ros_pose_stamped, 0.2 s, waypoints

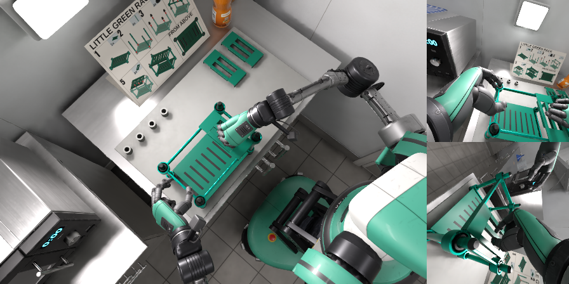R 518 52 203, 47 -2 -88, 2 100 -1, 3, tips 15 34 125, 16 60 125, 7 44 67, -10 41 59, -22 41 54. L 508 272 289, 30 -68 -67, -91 -41 0, 42, tips 15 -18 124, 24 -75 125, 7 -76 125, -10 -40 66, -21 -39 60. Base. Camera 382 273 1069, 17 -20 -97, -76 -65 0
right_pose: {position: {x: 0.5183, y: 0.0520, z: 0.2035}, orientation: {x: 0.011, y: 0.970, z: -0.006, w: 0.245}}
right_gripper: {position: 0.0030}
right_thumb: {thumb_x: 0.0150, thumb_y: 0.0341, thumb_z: 0.1246}
right_index: {index_x: 0.0159, index_y: 0.0603, index_z: 0.1254}
right_middle: {middle_x: 0.0066, middle_y: 0.0440, middle_z: 0.0671}
right_ring: {ring_x: -0.0098, ring_y: 0.0415, ring_z: 0.0594}
right_little: {little_x: -0.0217, little_y: 0.0406, little_z: 0.0541}
left_pose: {position: {x: 0.5085, y: 0.2717, z: 0.2893}, orientation: {x: 0.766, y: -0.497, z: 0.342, w: 0.221}}
left_gripper: {position: 0.0420}
left_thumb: {thumb_x: 0.0153, thumb_y: -0.0185, thumb_z: 0.1240}
left_index: {index_x: 0.0242, index_y: -0.0752, index_z: 0.1252}
left_middle: {middle_x: 0.0067, middle_y: -0.0756, middle_z: 0.1254}
left_ring: {ring_x: -0.0099, ring_y: -0.0400, ring_z: 0.0661}
left_little: {little_x: -0.0215, little_y: -0.0387, little_z: 0.0598}
base: {forward: 0.0000, left: 0.0000, turn_left: 0.000}

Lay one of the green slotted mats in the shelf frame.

right_pose: {position: {x: 0.5183, y: 0.0520, z: 0.2185}, orientation: {x: 0.011, y: 0.970, z: -0.006, w: 0.245}}
right_gripper: {position: 0.0029}
right_thumb: {thumb_x: 0.0150, thumb_y: 0.0344, thumb_z: 0.1245}
right_index: {index_x: 0.0159, index_y: 0.0602, index_z: 0.1252}
right_middle: {middle_x: 0.0065, middle_y: 0.0440, middle_z: 0.0664}
right_ring: {ring_x: -0.0099, ring_y: 0.0416, ring_z: 0.0588}
right_little: {little_x: -0.0215, little_y: 0.0408, little_z: 0.0528}
left_pose: {position: {x: 0.5088, y: 0.2710, z: 0.2900}, orientation: {x: 0.766, y: -0.499, z: 0.340, w: 0.221}}
left_gripper: {position: 0.0422}
left_thumb: {thumb_x: 0.0154, thumb_y: -0.0182, thumb_z: 0.1240}
left_index: {index_x: 0.0242, index_y: -0.0753, index_z: 0.1251}
left_middle: {middle_x: 0.0067, middle_y: -0.0757, middle_z: 0.1253}
left_ring: {ring_x: -0.0099, ring_y: -0.0399, ring_z: 0.0657}
left_little: {little_x: -0.0213, little_y: -0.0386, little_z: 0.0598}
base: {forward: 0.0002, left: 0.0000, turn_left: 0.000}
